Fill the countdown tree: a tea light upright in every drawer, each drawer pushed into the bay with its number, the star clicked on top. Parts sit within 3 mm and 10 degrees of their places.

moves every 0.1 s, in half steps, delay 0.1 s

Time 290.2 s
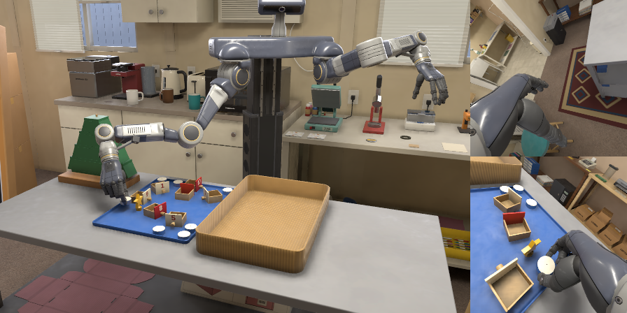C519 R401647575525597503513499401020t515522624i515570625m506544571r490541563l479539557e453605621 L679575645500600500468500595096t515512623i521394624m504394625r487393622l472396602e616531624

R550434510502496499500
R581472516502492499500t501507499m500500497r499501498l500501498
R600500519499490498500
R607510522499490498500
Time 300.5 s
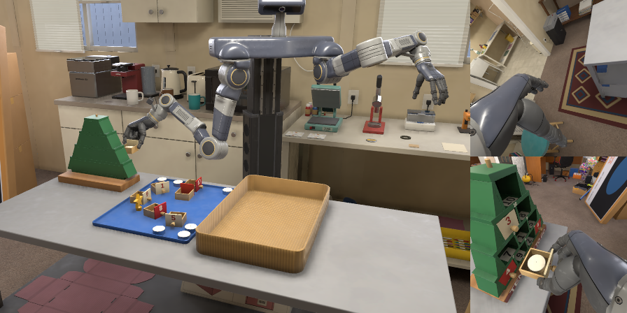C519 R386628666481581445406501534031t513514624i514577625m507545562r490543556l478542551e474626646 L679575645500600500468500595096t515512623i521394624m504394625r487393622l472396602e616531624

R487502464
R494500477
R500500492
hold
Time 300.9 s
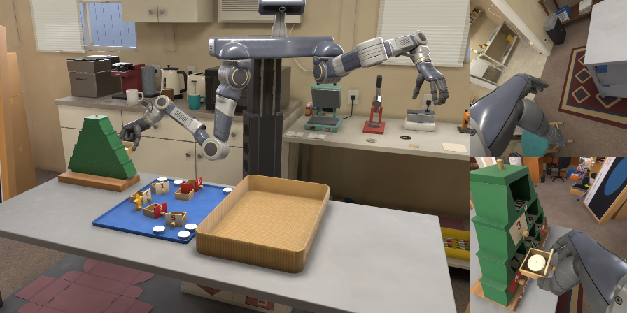C519 R383628660480582446406500535031t513514624i514577625m507545562r490543556l478542551e476626645 L679575645500600500468500595096t515512623i521394624m504394625r487393622l472396602e616531624

hold
R497500490496502501500
R495500481494502502500
R494502477
R492502477
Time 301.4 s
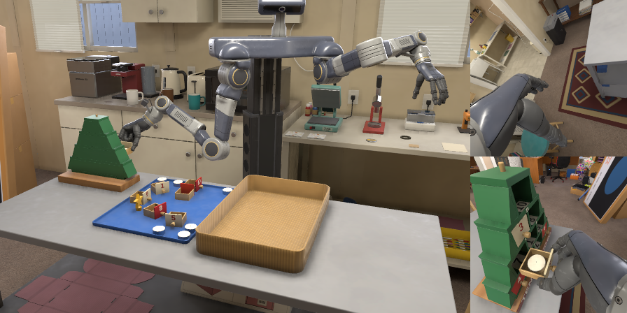C519 R382628658479581445407500536031t513514624i514577625m507545562r490543556l478542551e477627645 L679575645500600500468500595096t515512623i521394624m504394625r487393622l472396602e616531624

R492502475
R493502473
R492502471
R491502473502500499500
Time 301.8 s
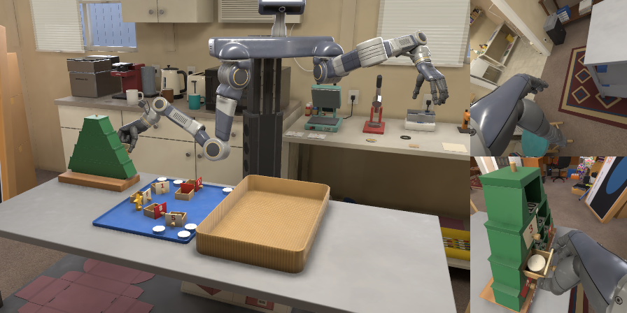C519 R380629653479580444407500536031t513514624i514577625m507545562r490543556l478542551e477627644 L679575645500600500468500595096t515512623i521394624m504394625r487393622l472396602e616531624

R492502477
R494502479
hold
R501500496
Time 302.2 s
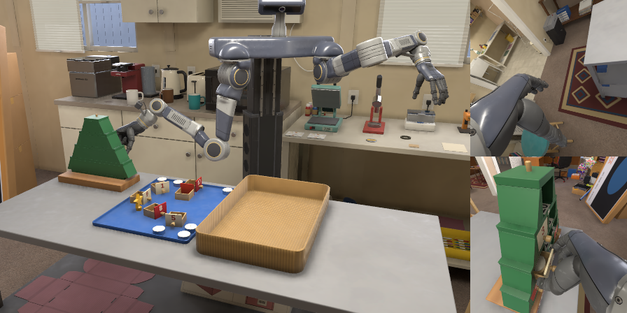C519 R378629648479581445407500536031t513514624i514577625m507545562r490543556l478542551e477626643 L679575645500600500468500595096t515512623i521394624m504394625r487393622l472396602e616531624

R501500498
hold
Rt502527495i504474494
Rt501509499i502491499
Rt500499500i500501500
Rt500498500i500502500
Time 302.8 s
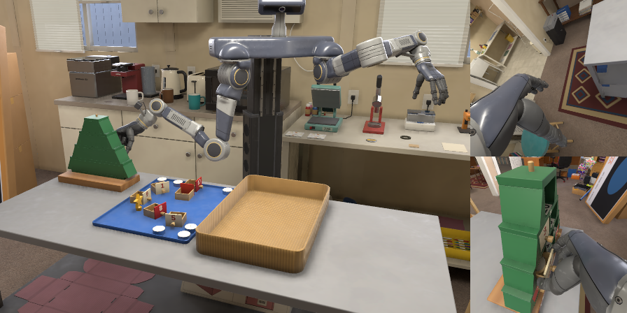C519 R378629648479581445407500536032t513514624i514577625m507545562r490543556l478542551e477626643 L679575645500600500468500595096t515512623i521394624m504394625r487393622l472396602e616531624

Rt500497500i499503500
Rt500497500i500503500
Rt501497500i501504500m500499505r500498504l500499504
Rt501500500i501501500m500499506r500499503l500499503
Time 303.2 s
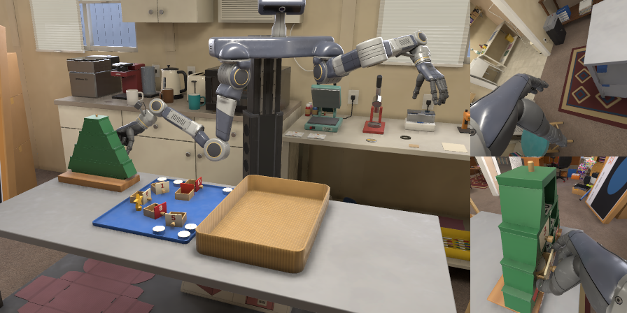C519 R378629648479581445407500536037t513510624i513580625m507545562r490543556l478542551e477626643 L679575645500600500468500595096t515512623i521394624m504394625r487393622l472396602e616531624

R502500501i501500500m500500506r500498507l501498506
R511494518t501502500m500500506r500499504l501499503
R523486533502496499500m500500506r500500504l500500503
R535488522502486499500r500500502l500500502
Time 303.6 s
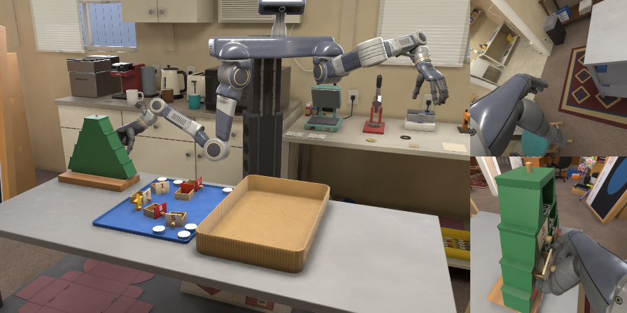C519 R380628651479581445407500535037t515510624i515582625m507544571r490541562l478539556e477626644 L679575645500600500468500595096t515512623i521394624m504394625r487393622l472396602e616531624

R541492500501476502500t500501500r500500502
R536498489500478500500r500500502
R523500486500486500500r500500502l501500501
R508502483l501500501
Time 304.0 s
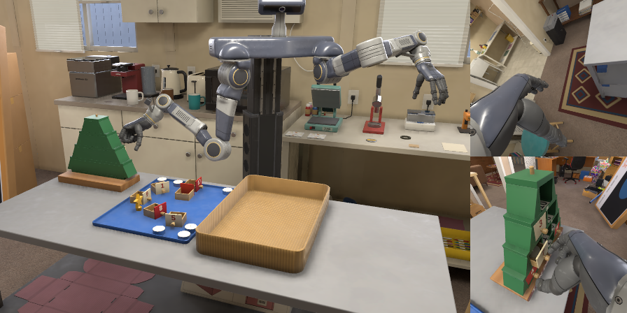C519 R387626652486581443403500523036t515511624i515582625m507544574r490541564l478539558e478627645 L679575645500600500468500595096t515512623i521394624m504394625r487393622l472396602e616531624

R497502482500498500500r500499501
R495500481
R495500481
R495502483
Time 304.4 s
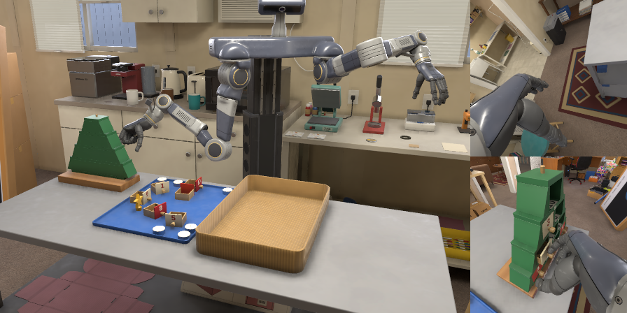C519 R388626648488581443402500520036t515511624i515582625m506544574r490540566l479539559e479627645 L679575645500600500468500595096t515512623i521394624m504394625r487393622l472396602e616531624

R496502485
hold
hold
hold
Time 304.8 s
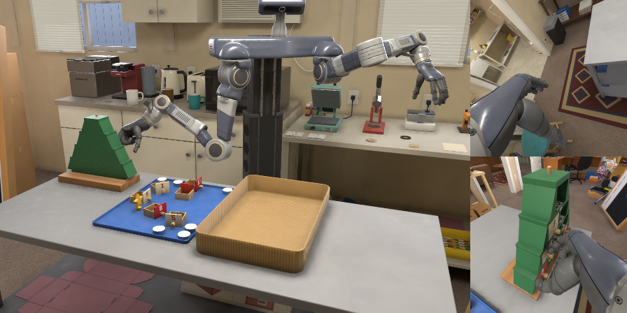C519 R387626646488581443402500520036t515511624i515582625m506544574r490540566l479539559e479627645 L679575645500600500468500595096t515512623i521394624m504394625r487393622l472396602e616531624

R508498516t501501500i501498500
R517496533500502500500t501509500i501490500m500500499r500500499l500500499
R527500524503512495500t501521497i502479497m500500497r500500497l500500497
R536504503506520490500t500502500i500499500m500500501r501500500l500500501
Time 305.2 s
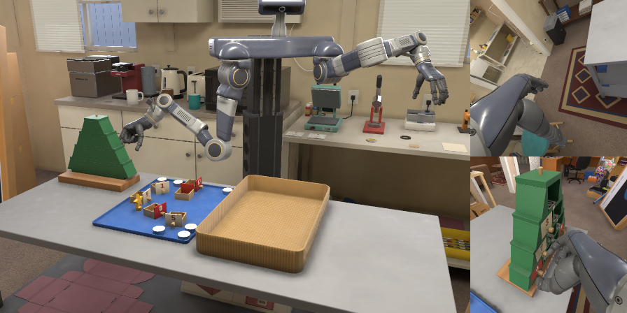C519 R390626651487582444403501524022t515520624i516571625m507544573r490540565l478539558e481628646 L679575645500600500468500595096t515512623i521394624m504394625r487393622l472396602e616531624

R539508475509526487500t499496501r500500501
R536514456511530487500m500500502l500500502
R532516448511532487500t500497500
R530514449509532487500
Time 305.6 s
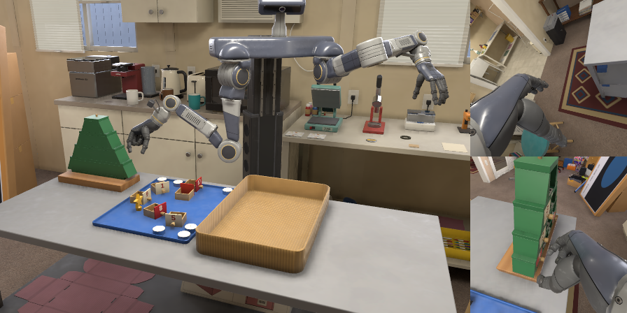C519 R397628645484586452410507542029t515517625i515577625m507544574r490540566l478539560e490629650 L679575645500600500468500595096t515512623i521394624m504394625r487393622l472396602e616531624

R530514449509532487500
R530514449509532487500
R530514449509532487500
R531516451511532487500
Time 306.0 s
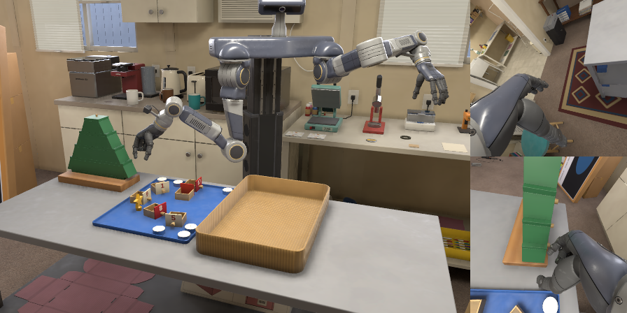C519 R404631634482591463424511564029t515517624i515577625m507544574r490540566l478539560e494630652 L679575645500600500468500595096t515512623i521394624m504394625r487393622l472396602e616531624

R531516453511532487500
R534516454509532487500
R535514458509532487500
R534514464511532487500
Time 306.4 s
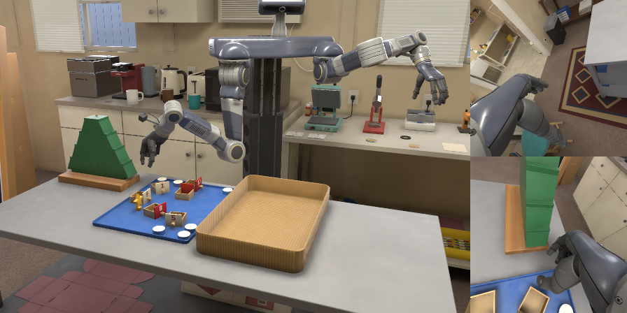C519 R411634624483595474443512581029t515517624i515577625m507544574r490540566l478539560e491629646 L679575645500600500468500595096t515512623i521394624m504394625r487393622l472396602e616531624

R538514470511532487500
R540514477509532487500e508488452
R540514486509530487500e534480433
R544516495509530487500e551472427
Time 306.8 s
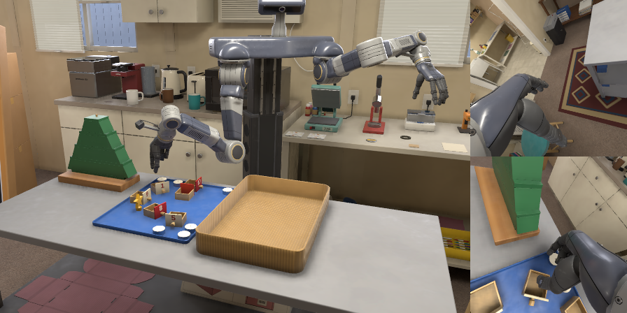C519 R420637619488598487469509595029t515517624i515577625m507544574r490540566l478539560e493625633 L679575645500600500468500595096t515512623i521394624m504394625r487393622l472396602e616531624

R551516507509530487500e556472438
R556516518509530487500e553472449
R552514524509528487500e547472459
R545512523510524489500e537474468
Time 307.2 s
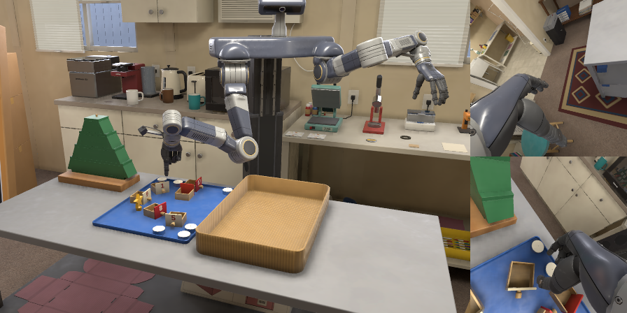C519 R431640622494600494489505599029t515517624i515577625m507544574r490540566l478539560e503621623 L679575645500600500468500595096t515512623i521394624m504394625r487393622l472396602e616531624

R538512519508520492500e529480476
R531510515506516492500e522482480
R519506508503510495500e511488487
hold
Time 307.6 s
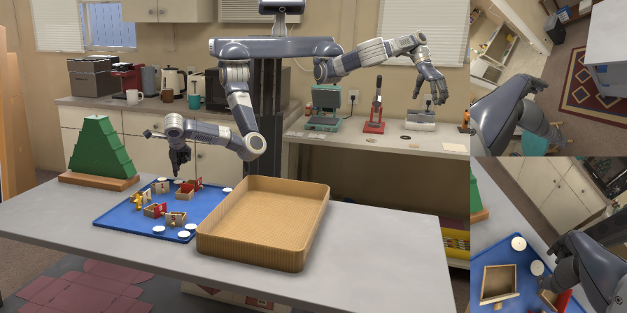C519 R439642627500600500503500600029t515517624i515577625m507544574r490540566l478539560e510616617 L679575645500600500468500595096t515512623i521394624m504394625r487393622l472396602e616531624

hold
hold
R500524500e508498500
R500546500e515492496
R500546500e516488492
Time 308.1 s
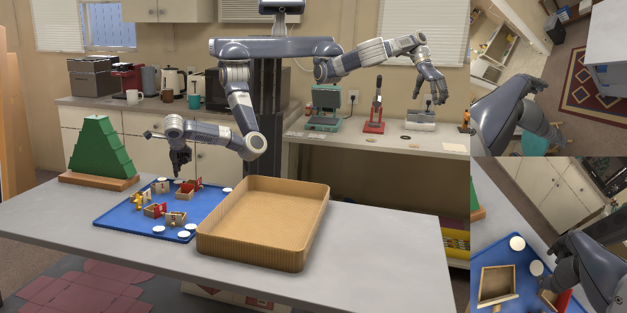C519 R439644627500600500504500600029t515517624i515577625m507544574r490540566l478539560e511615616 L679575645500600500468500595096t515512623i521394624m504394625r487393622l472396602e616531624

R499534498e513486486
R500518492e508484483
R500506485e505484480
R501502481e503484481
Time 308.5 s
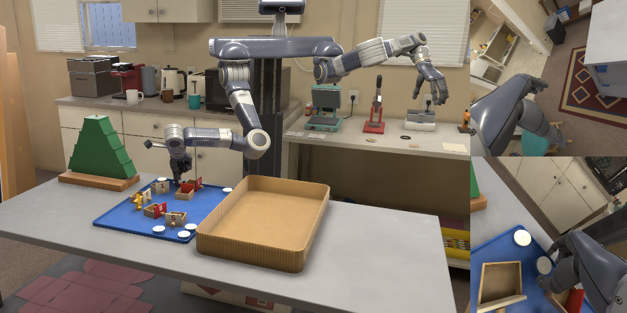C519 R439651626500600500504500600029t515517624i515577625m507544574r490540566l478539560e514612614 L679575645500600500468500595096t515512623i521394624m504394625r487393622l472396602e616531624

R501502479e501484481
R499502480e499482482
R499502482e499482482
R499502482e499482482
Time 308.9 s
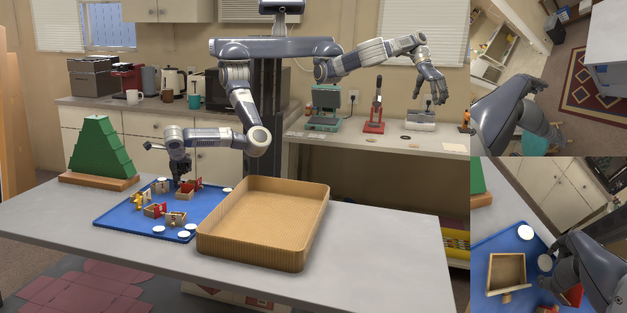C519 R439652622500600500504500600029t515517624i515577625m507544574r490540566l478539560e515608609 L679575645500600500468500595096t515512623i521394624m504394625r487393622l472396602e616531624

R499500482e500484484
R501500487e499490490
hold
hold
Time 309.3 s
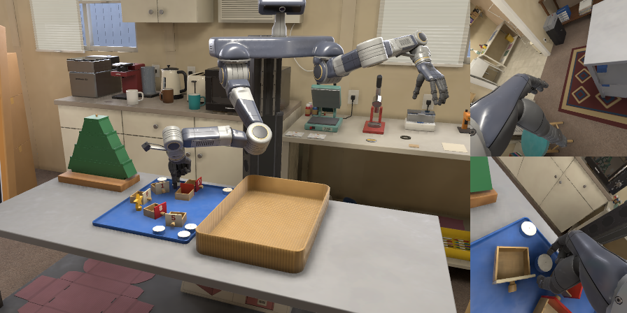C519 R439651619500600500504500600029t515517624i515577625m507544574r490540566l478539560e515604606 L679575645500600500468500595096t515512623i521394624m504394625r487393622l472396602e616531624

R500510506
R501514512
R502510508
hold
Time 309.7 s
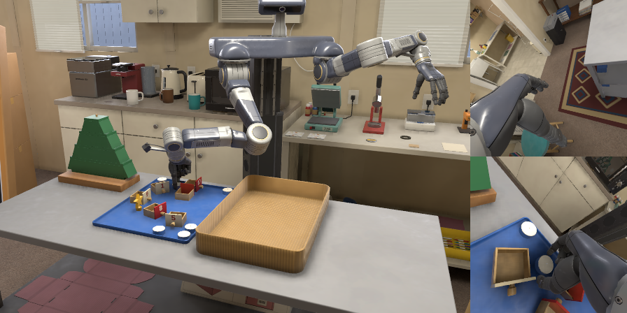C519 R439653621500600500504500600029t515517624i515577625m507544574r490540566l478539560e515605607 L679575645500600500468500595096t515512623i521394624m504394625r487393622l472396602e616531624

hold
Rt500505500i500497500
Rt500511500i500489500
Ri500489500
Rt500504500i500497500m500500499r500500499l501500499
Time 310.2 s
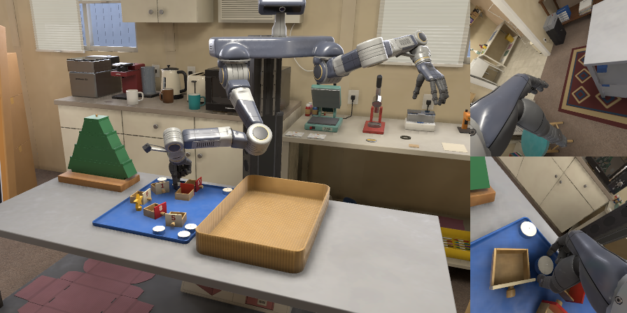C519 R439653621500600500504500600020t515523624i515572625m507544574r490540566l478539560e515605607 L679575645500600500468500595096t515512623i521394624m504394625r487393622l472396602e616531624

R499498498t501504499i501497499m500500497r500500497l501500497
R503476497t501508499i501494499e501486487
R510452497500504500500i500493499m500500497r500500497e508460467
R530452494500516500500t500507499i500493499m500500497r500500497l500500498e518440458
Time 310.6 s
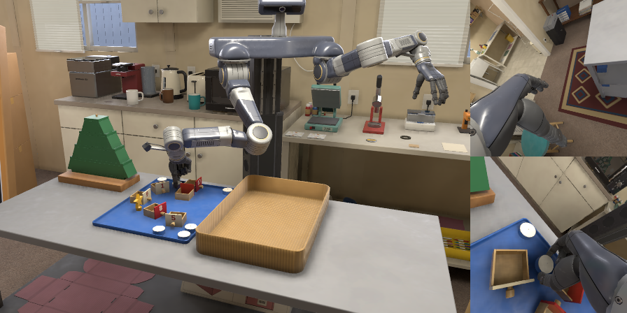C519 R439651621500600500504500600020t515523624i515572625m507544572r490540564l479539557e516604606 L679575645500600500468500595096t515512623i521394624m504394625r487393622l472396602e616531624

R547466492502526499500e525430460
R551480491502526499500m500500497r500501498l500501498e525436469
R546488492500524500500e521446476
R537492492500520500500e514452482
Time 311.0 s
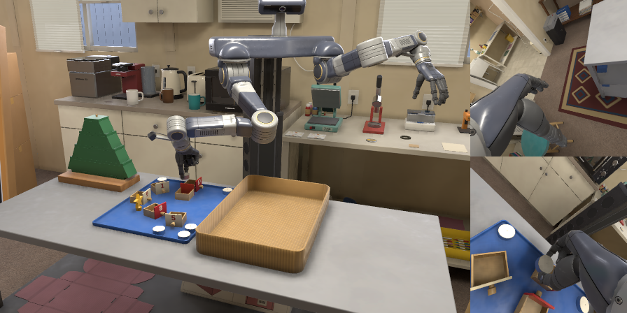C519 R448642620500600500520500598019t515524625i515572626m507544569r490540561l479540555e521590597 L679575645500600500468500595096t515512623i521394624m504394625r487393622l472396602e616531624

R530494494502516499500m500500499r500501499l500500499e510468489
R515498496502510499500
hold
hold
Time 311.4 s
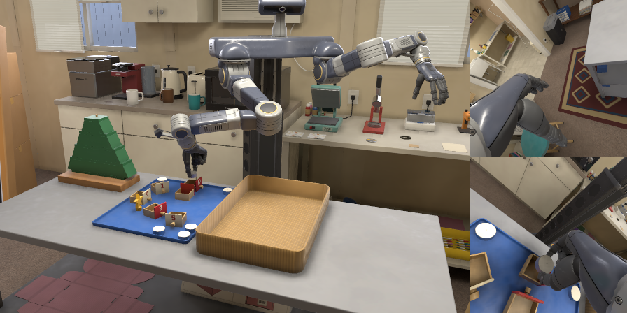C519 R454641619500600500532500595019t515524625i515572626m507544567r490541560l478540554e524583595 L679575645500600500468500595096t515512623i521394624m504394625r487393622l472396602e616531624

hold
R501518496
R500534494
R499534496
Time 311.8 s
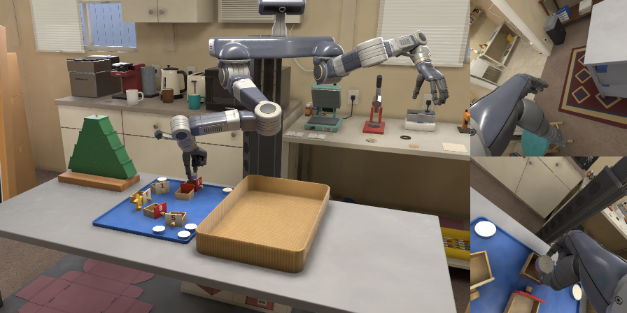C519 R454644618501600500532500595019t515524625i515572626m507544567r490541559l478540554e523585595 L679575645500600500468500595096t515512623i521394624m504394625r487393622l472396602e616531624

R499526498
R500514500
hold
R501502498
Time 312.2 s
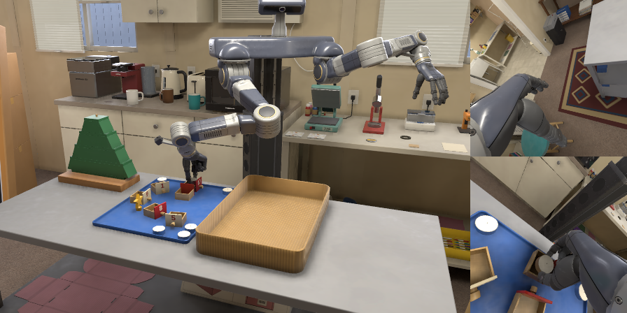C519 R454647619500600500532500595019t515524625i515572626m507544567r490541559l478540554e523586596 L679575645500600500468500595096t515512623i521394624m504394625r487393622l472396602e616531624

hold
Rt500505499i501495499
Rt500502500i500498500
Rt500499500i500501500
Rt500498500i500502500
Rt500497500i500503500
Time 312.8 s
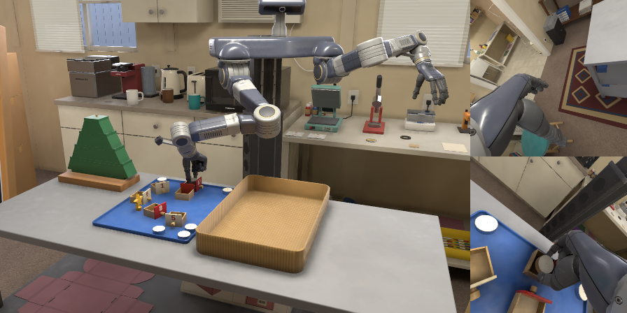C519 R454647618500600500532500595021t515523625i515573626m507544567r490541559l478540554e523586596 L679575645500600500468500595096t515512623i521394624m504394625r487393622l472396602e616531624

Rt500496500i500504500
Rt500488500i500511500m500500503r500500502l500500502
Ri500509500m500500505r500499505
Rm500500506
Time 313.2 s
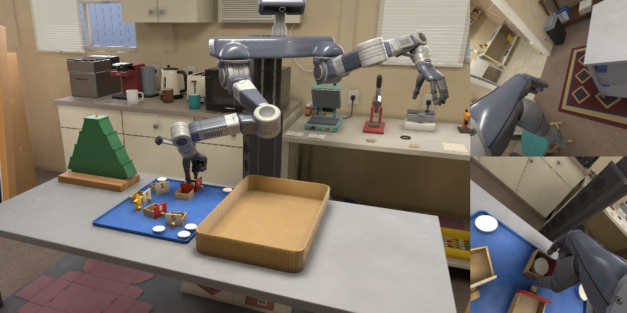C519 R454647618500600500532500595036t515513625i515583626m507544569r490541562l478540555e523586596 L679575645500600500468500595096t515512623i521394624m504394625r487393622l472396602e616531624

Rr500499503l500500502
R501502498501500502500m500500503r500500502
R505502497503500510500
R510502497507500519500l500500502
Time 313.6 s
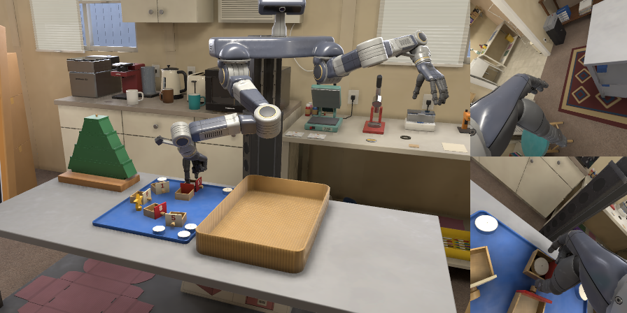C519 R454648618499600501532500595039t515510625i515585626m507544574r490540565l478540557e523586596 L679575645500600500468500595096t515512623i521394624m504394625r487393622l472396602e616531624

R514500496509500527500r500500501
R515502496510500530500l501500501e554510540
R517508495510500530500l501499501e548512543
R517512495509500529500e541516545
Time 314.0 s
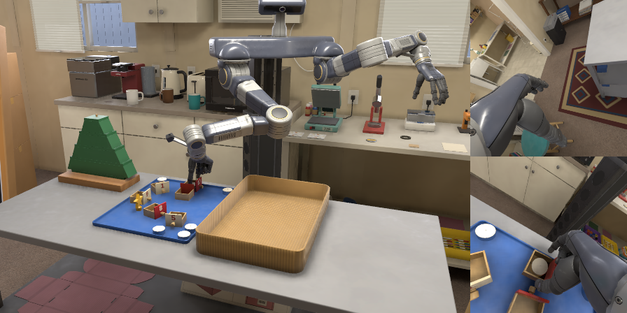C519 R457648618478597507532500595040t515509625i515585626m507544574r490540566l478540559e533588603 L679575645500600500468500595096t515512623i521394624m504394625r487393622l472396602e616531624

R515518494509500527500e531518539
R513520495508500523500
R511518495506500517500
R509516494505500513500
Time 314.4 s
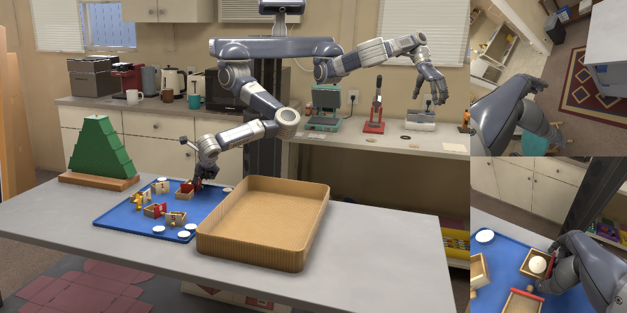C519 R459651618460591513532500595040t515509625i515585626m507544574r490540566l479539559e541592612 L679575645500600500468500595096t515512623i521394624m504394625r487393622l472396602e616531624

R505512495504500507500
hold
R500502500500500500500
hold
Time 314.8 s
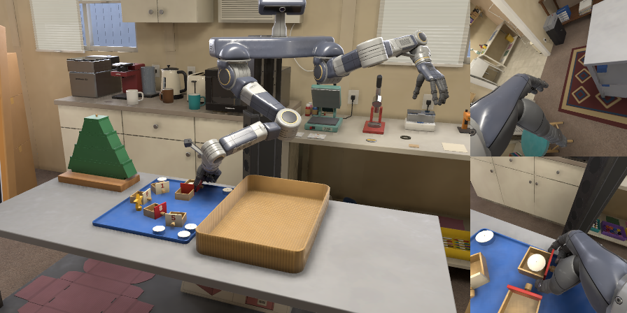C519 R460652617456588515532500595040t515509625i515585626m507544574r490540566l479539559e542594615 L679575645500600500468500595096t515512623i521394624m504394625r487393622l472396602e616531624

Rt500502500i500497500
Rt500510500i500489500
hold
Rt500510500i500488500
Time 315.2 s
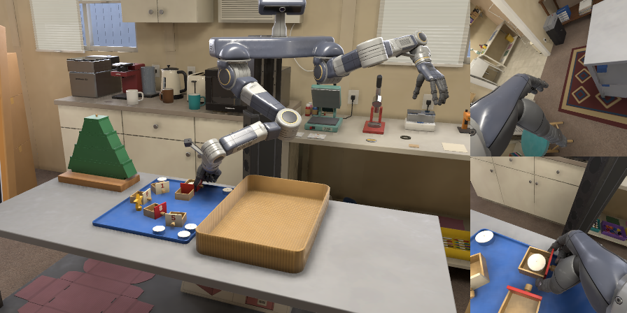C519 R460652618456588515532500595033t515514625i515580626m507544574r490540566l479539559e542594615 L679575645500600500468500595096t515512623i521394624m504394625r487393622l472396602e616531624

Rt500503499i501493499
Rt502516497i503480496m500500497r500500497l500500498
Rt503529492i505468491
R499502496t503532492i504466490m500500497r500500497l501500497
